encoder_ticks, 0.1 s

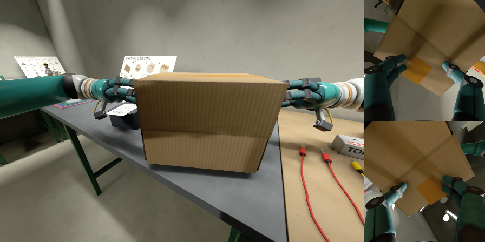R joints 56 32 -19 48 125 -94 -145, 538 -115 164, -17 98 -9, -81 -9 59, 74, tips 0 -46 146, 12 44 147, -12 45 146. L joints 42 46 -20 67 136 -81 -142, 510 185 161, 0 -100 -9, 80 6 -59, 74, tips 0 46 145, 12 -45 146, -12 -46 146. Torso joints 477. Base. Head 12 27. Camera 198 19 260, 87 19 -45, 21 -98 0
2684,2416,1837,2594,3475,982,401,74,0,-46,146,12,44,147,-12,45,146,2525,2571,1820,2811,3596,1123,430,74,0,46,145,12,-45,146,-12,-46,146,477,0,0,2048,2186,2351

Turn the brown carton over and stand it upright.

2653,2431,1843,2687,3492,1024,530,74,0,-46,145,12,45,147,-12,45,148,2522,2580,1813,2868,3609,1163,541,74,0,46,145,12,-45,146,-12,-45,147,477,0,0,2048,2185,2351
